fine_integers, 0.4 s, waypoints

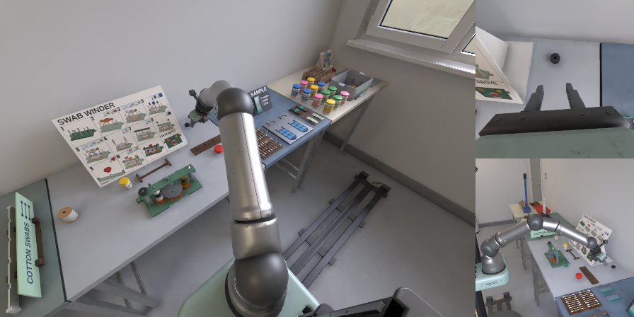R 760 -249 75, 54 9 -84, 18 -98 0, 45. Base. Camera -6 99 675, 53 -43 -73, -64 -77 0
75962,-24926,7513,-29556,-2618,-8757,4469,0,0,0

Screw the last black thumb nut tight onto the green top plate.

83747,-24125,4924,-29105,-2593,-10010,4469,1,-2,0
